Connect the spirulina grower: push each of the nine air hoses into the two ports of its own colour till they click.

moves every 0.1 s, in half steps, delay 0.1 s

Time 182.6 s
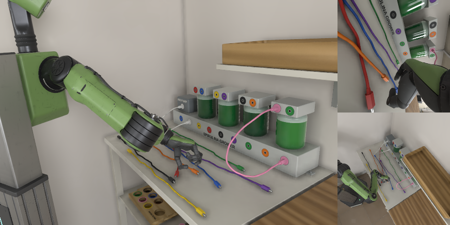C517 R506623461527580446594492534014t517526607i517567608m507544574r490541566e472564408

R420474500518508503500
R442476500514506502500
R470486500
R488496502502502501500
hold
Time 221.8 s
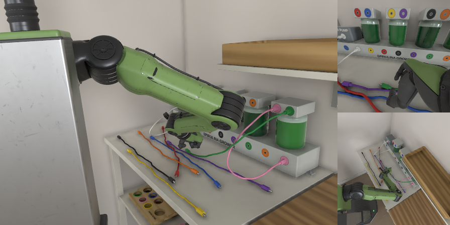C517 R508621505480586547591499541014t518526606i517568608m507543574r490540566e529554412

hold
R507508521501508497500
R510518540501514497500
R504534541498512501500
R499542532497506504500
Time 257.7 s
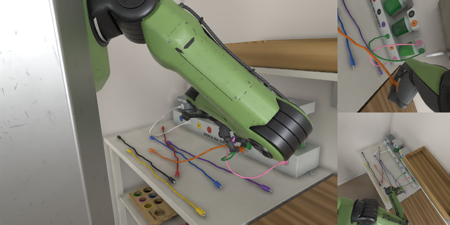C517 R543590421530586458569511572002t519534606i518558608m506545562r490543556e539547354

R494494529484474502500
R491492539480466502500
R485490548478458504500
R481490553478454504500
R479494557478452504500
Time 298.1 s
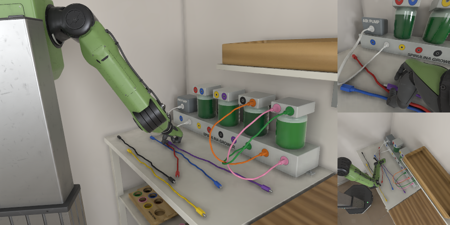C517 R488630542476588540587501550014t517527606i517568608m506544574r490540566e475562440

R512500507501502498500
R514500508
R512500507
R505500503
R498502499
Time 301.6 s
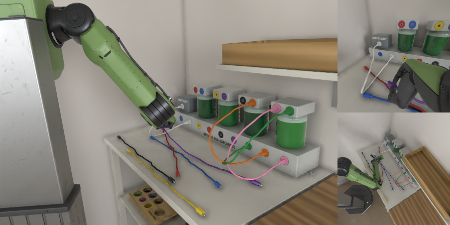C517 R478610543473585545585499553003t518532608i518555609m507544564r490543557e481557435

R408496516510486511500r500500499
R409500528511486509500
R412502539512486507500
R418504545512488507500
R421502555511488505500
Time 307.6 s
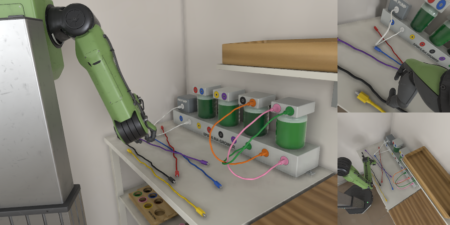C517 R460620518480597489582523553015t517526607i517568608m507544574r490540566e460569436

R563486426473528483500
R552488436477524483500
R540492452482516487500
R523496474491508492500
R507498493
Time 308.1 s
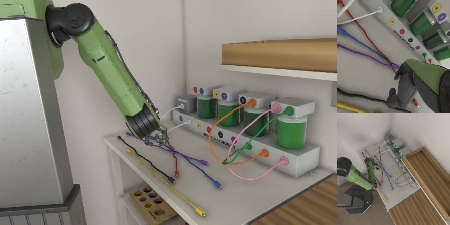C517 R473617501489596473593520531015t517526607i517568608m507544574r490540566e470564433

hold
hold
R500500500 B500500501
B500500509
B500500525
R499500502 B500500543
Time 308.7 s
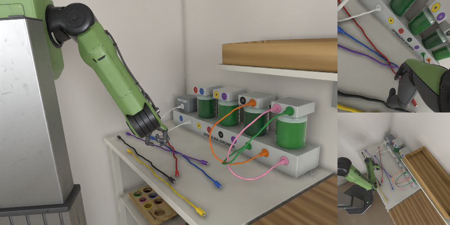C517 R473617501489596473593519531015t517526607i517568608m507544574r490540566e471563433

R498500503 B500500557
B500500565
B500500568
B500500564
B500500554
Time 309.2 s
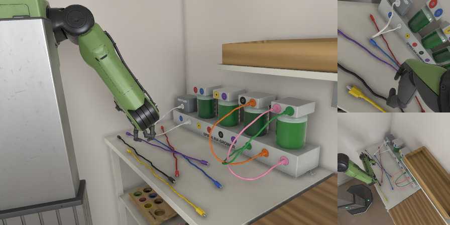C517 R457617518495596471585519550015t517526607i517568608m507544574r490540566e468564450

B500500540
B500500524
hold
hold
hold
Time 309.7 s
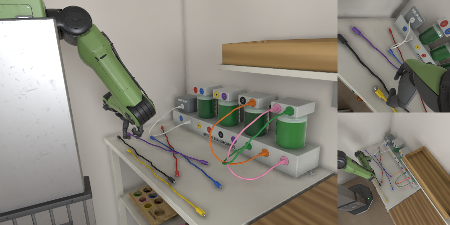C517 R445617526499596470577519560015t517526607i517568608m507544574r490540566e465564461

hold
hold
R518508488498500497500
R542518472495502491500
R565524453492504486500
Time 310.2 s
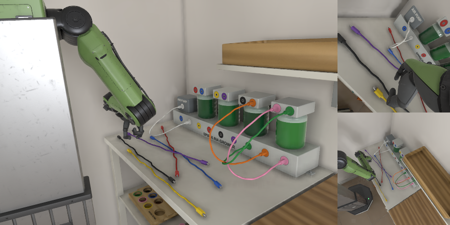C517 R446618525500595470578519560015t517526607i517568608m507544574r490540566e466563460

R580526444492502483500
R588524440491502482500
R591518440489502480500
R590510443489500480500
R592504442489500480500
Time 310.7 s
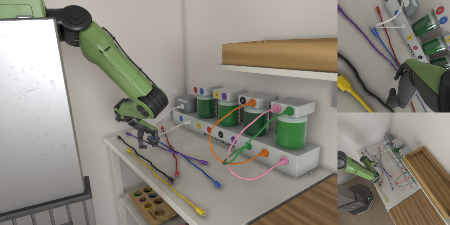C517 R468624510514592462582511557015t517526607i517568608m507544574r490540566e477553453

R592502439489500480500
R592502439489500480500
R589500439489500480500
R589496442489498483500
R591488448491496482500
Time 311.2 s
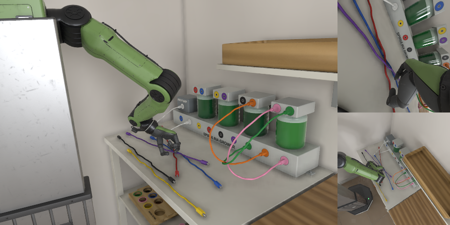C517 R493625494530584454583502556015t517526607i517568608m507544574r490540566e488540449

R593480456491494482500
R593474462493492482500
R586472470495492484500
R571472479494492487500
R553476486494492489500
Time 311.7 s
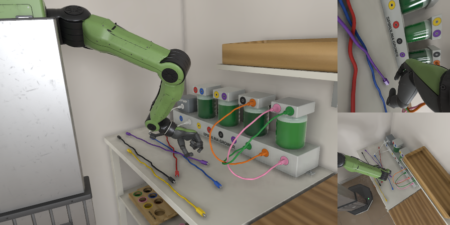C517 R517619482545574451579493561015t517526607i517568608m507544574r490540566e497525450

R528486493
hold
R500498500
hold
R500500500
hold
R500506503501500502500
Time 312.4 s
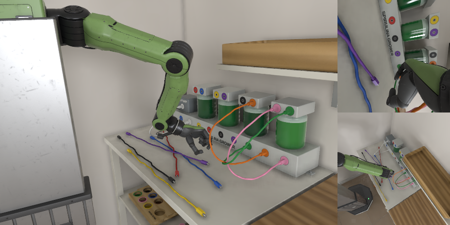C517 R525616480550571451576491564015t517526607i517568608m507544574r490540566e499521452

R498518504503500508500
R496536508504500512500
R496550511504502515500
R497552510504502515500
R497544505502502512500
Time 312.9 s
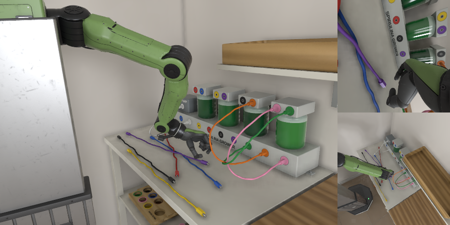C517 R524623482544576452577495564015t517526607i517568608m507544574r490540566e497525450

R497532502501502507500
R498516501
R500506500t500504500i500495500
R500502500500500500500
R500502500i500495500
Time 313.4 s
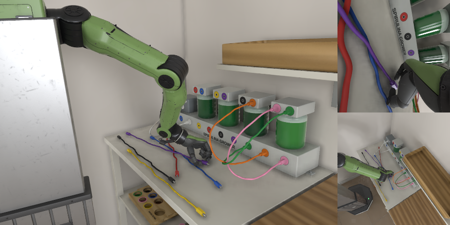C517 R524631483539579452578500562013t517527607i517567608m507544574r490540566e494531449

Rt500502500i501495500
Rt500502500i501495500
Rt500502500i500495500
Rt500500499i500499499
Rt501505497i501494496m500499499r500500499
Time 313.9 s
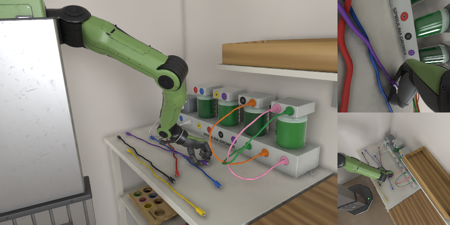C517 R524631483538579452578500562006t517531607i518560608m507544574r490540566e494531449

Rt502512493i503488492m500500497r500500497
Rt502516492i503485491
Rt501513493i502487492m500500497r500500497
Rt501510496i500490496m500500497r500500497
Rt501506497i500492497m500500497
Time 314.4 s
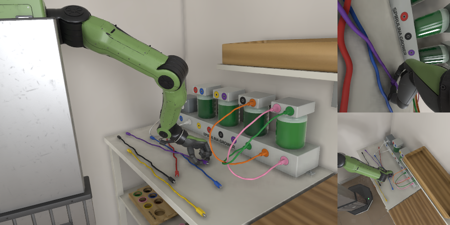C517 R524631483538579452578500562003t518533606i520558607m507544570r490540563e494531449

Rm500500497r500500497
Rt500507496m500500497
Rm500500497r500501497
hold
Rm500501497r500501498
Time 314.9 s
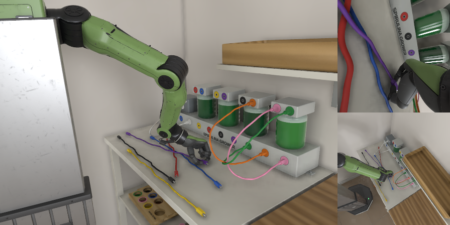C517 R524631483538579452578500562003t518533606i519558608m507544566r490541558e494531449

hold
hold
Rr500501499
R499494498t501510495i502489494
R499482498500498497500t501511494i502488493
R497464500501496494500t501512494i502487493r500501500
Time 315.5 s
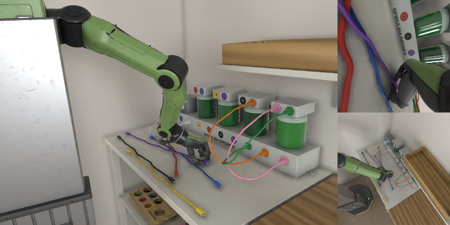C517 R524631483539579452578500562003t518533606i519558608m507545563r490542556e494531449

R493448498499492493500
R482442499497488492500
R468442505488482492500t501514492i501486491
R458444515481478492500t502516491i501484490
R450442527478474492500t503519489i502482487
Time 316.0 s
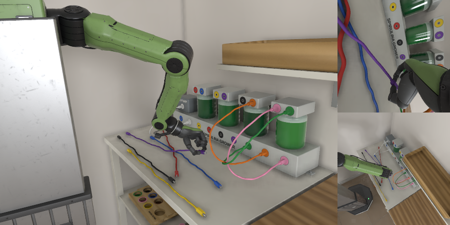C517 R520618483548574454572497570003t517533607i521557608m507545563r490543556e500519453

R443444535482472494500t503521487i503480485
R436450541487474500500t504524484i505478483
R431454542491476502500t504526482i506476481
R431456535491476502500
R439458526491478502500i506476481
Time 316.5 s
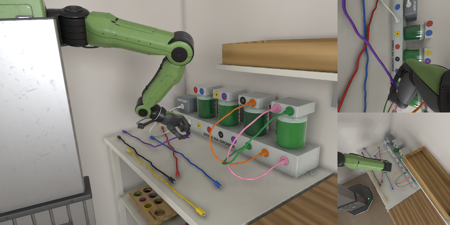C517 R505603493561566457553506585003t519533607i518557608m507545563r490543556e502513463

R451464519493480501500t502525482i506477482
R468474511494486499500t501523484i505479485
R485488504t500519488i504483488m500501499r500501499
Rt499515491i503487491m500501498
Rt499513492i503488492m500500499
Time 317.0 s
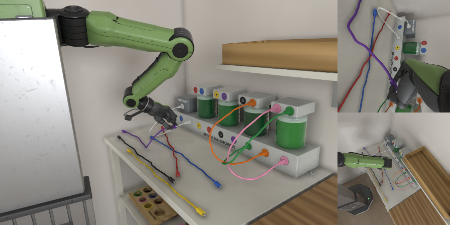C517 R495595497567564463540511591003t520533607i518557608m507545562r490544556e503510469

Rr500499500
R500500500500500500500 B500500498
B500500488
B500500473
R500500497 B500500457
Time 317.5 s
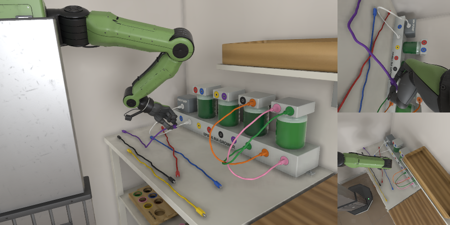C517 R495595496566564462541511591003t519533607i518557608m507545561r490543555e503510468

B500500445
R502500496 B500500435
R500500497 B500500429
B500500427
B500500427
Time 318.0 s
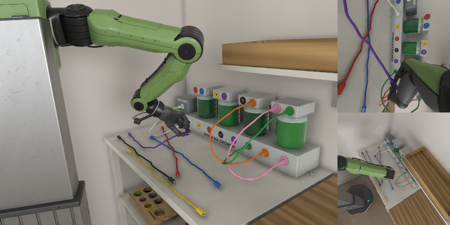C517 R507595472557564449559511580003t519533607i518557608m507545561r490543555e508510443

B500500430
B500500437
B500500448
B500500461
B500500475
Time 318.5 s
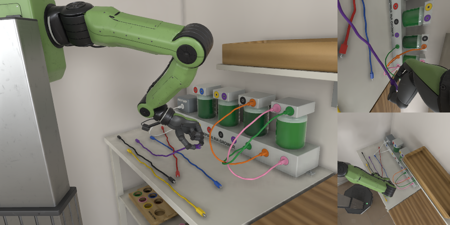C517 R514595442543565437576511564003t519533607i518557608m507545561r490543555e508510413

R498500504
R498500504
hold
hold
hold
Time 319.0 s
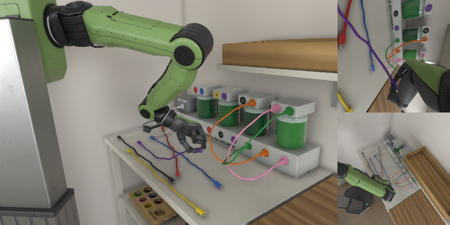C517 R514595436540564435579511560003t519533607i518557608m507545561r490543555e507510408

hold
R495502513496496505500
R490504530492488510500
R488506551486480514500
R484506569478472517500t499513492m500500501
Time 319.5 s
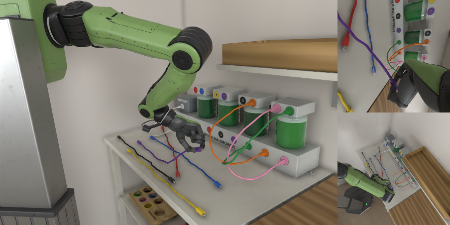C517 R513596439541564435576516563003t519533607i518557608m507545561r490543555e506513407

R487504583475464518500
R490500591473460517500t499515491i503485490r500500501
R498498594472458515500t501518489i504482488
R504496595473456513500t502520488i504480486
R516496591472456510500t503522486i505478484
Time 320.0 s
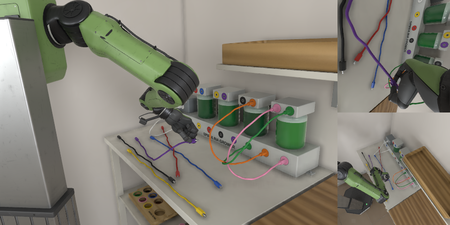C517 R511596461552556436550541576003t516534607i519558609m507545562r490543556e496535408

R527496587469458507500t504524483i506476481
R540494581469460502500t504525482i506475480
R551492575470464500500
R560496570470466500500
R566500564470468500500
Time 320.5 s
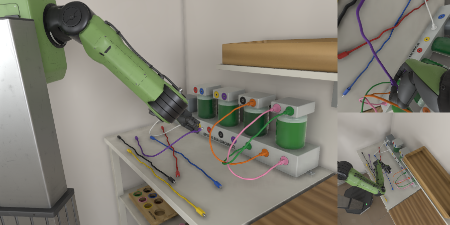C517 R520594484572542444519564574003t516534607i518558609m507545562r490543556e490550422

R570510557469470502500
R573520554468472504500
R574522552472474506500
R571520549475476507500
R556522536480480507500
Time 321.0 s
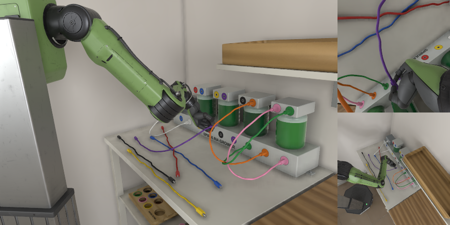C517 R539597500584531454500583556002t516534607i518558609m507545562r490543556e488554440

R540534523484484508500
R523556507483486510500
R512576498483486515500
R504580495483488515500
R504570500488490514500
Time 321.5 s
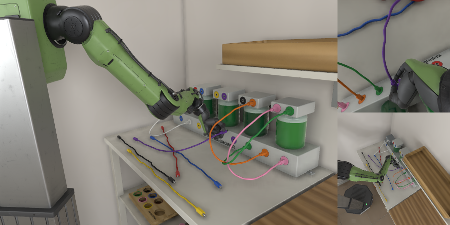C517 R549609505587531461485591539002t516534607i518558609m507545562r490543556e485556453

R510546506492494510500
R515522511498496506500
R518506514
R518502514501498503500t503521486i505478483r500500499
R511500509t503517489i504481486m500500499r500501498
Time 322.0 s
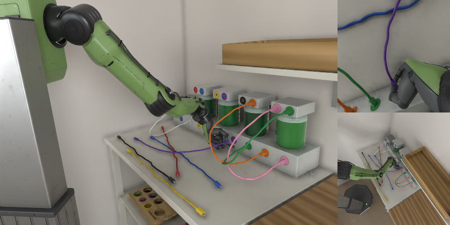C517 R553620507586535464476592532002t516534607i518558609m507545562r490543556e483556462

Rt502513492i503485490
Rt502511493i503486491
Rr500500501
R500500500
hold
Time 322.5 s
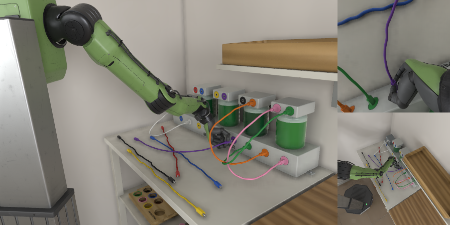C517 R554620508586536464475592532003t518533607i518558609m507545561r490544554e483555464

R501500503
R507500505
R511500505502502501500
R511500505
R507500505502500501500m500500501r500499500
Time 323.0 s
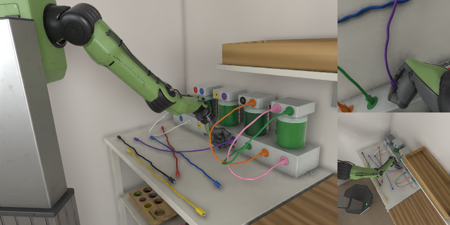C517 R556620509586536464475591533003t518533607i518558609m507545561r490544555e484554466

R507500505
R505500504
R505500504
R505500504
Rt500513493i503486491
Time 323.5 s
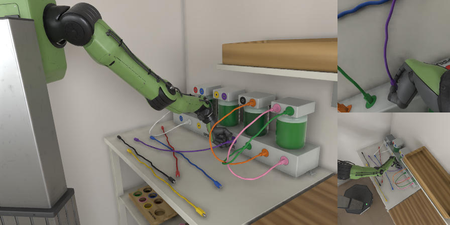C517 R557620510586537464475591533003t518533607i518557608m507545562r490543555e484552468

Rt500516491i504484489
Rt500519489i504481487
Rt501521487i505479485
R506498502t501524485i505478483
R510496506502500501500t502526482i506476480
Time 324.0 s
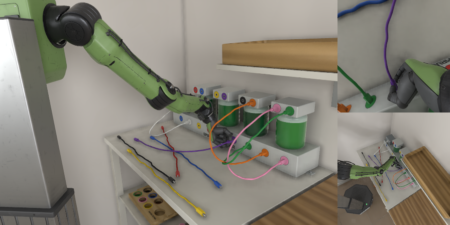C517 R557620510586537464475591533003t519533607i519557608m507545562r490543555e484552469

R517494511
R517494511
R517494511i506476481
R515494511503500499500
hold
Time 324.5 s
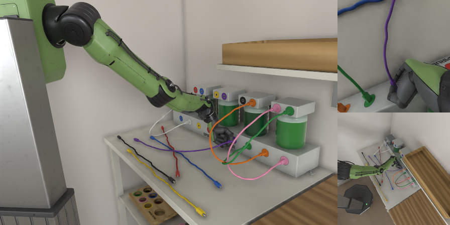C517 R558620511586538465474591533003t519533607i518557608m507545562r490543555e484551471

R508496506
R504496502501502498500
R503496499
hold
hold
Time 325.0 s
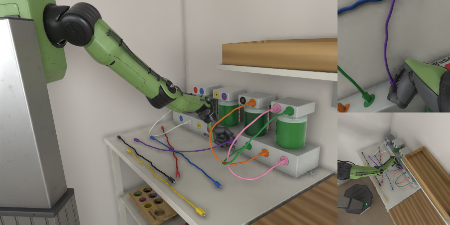C517 R558620511586537465474591534003t520533607i518557608m507545562r490543555e484551470

hold
hold
hold
R500500500500500500500
hold
hold
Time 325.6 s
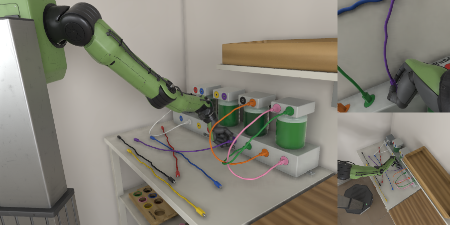C517 R558620511586537465474591534003t519533607i518557608m507545562r490543555e484551470

hold
R500500500
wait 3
Rt501524484i505478484
Rt500512494i502489494
Rt500499500i500499500
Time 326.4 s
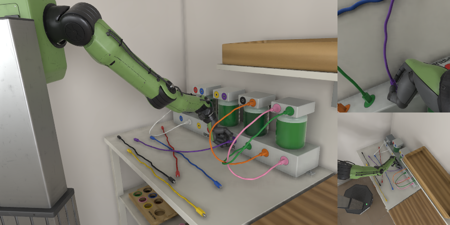C517 R558620511586537465475591534003t519533607i518557608m507545562r490543555e484552470

Rt500498500i500502500
Rt500497500i500503500
Rt500496501i500504500
Rt499496500i499506500m500499504r500499502
Rt498499499i499504499m500499506r500498507
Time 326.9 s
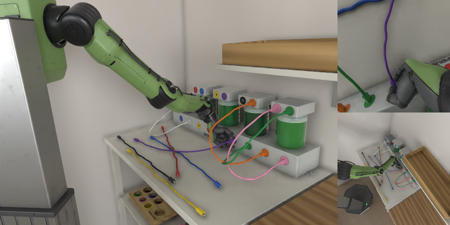C517 R558620510586537465475591534008t520530607i518560608m507545562r490543555e484552470

Rm500500506
R492500494t499502499m500500506r500499510
R483502489499502497500m500500505r500499509
R479502483m499499504r500500505
R478502485m499499503r500500499
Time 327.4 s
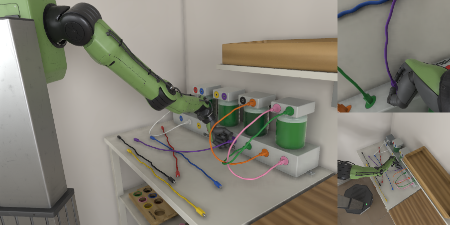C517 R557620509586537464475591534010t518530606i518564607m507544571r490540567e484553467

R485500489
R493500495500502500500m500500501
hold
hold
hold
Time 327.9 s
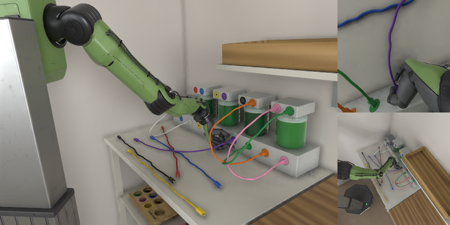C517 R553621507586536463476591534009t518530606i518565608m506543574r490540566e483555463

hold
hold
R500498500
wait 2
R499500502t500501500i500499500
R498500504503500499500t500505500i501495500
R500500504
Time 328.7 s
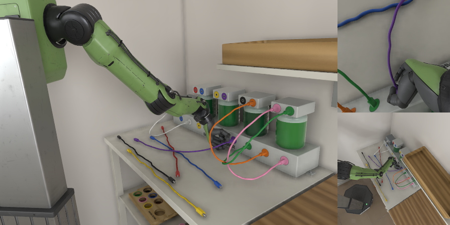C517 R554620507586536463476591534008t518531606i518564608m506543574r490540566e483555463

Ri501495500
R502498501i500495500
Ri500495500
R502500501t500501500i500495500
R502500501t500502500i501495500
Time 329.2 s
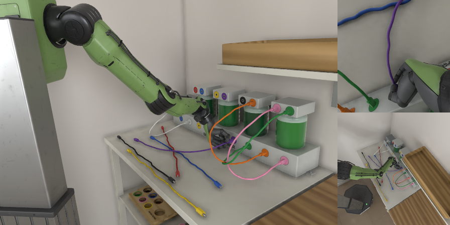C517 R554620508586536464477591535000t518535606i518557608m506543574r490540566e483555463

R507498505t500499500i500499500
R514496508t500502498i501497498m500500499r500500499
R517496511500498500500t500506497i501494496m500500497r500500497
R518496514502498501500t499508497i501492496
R522496515t499508497m500500497r500500497
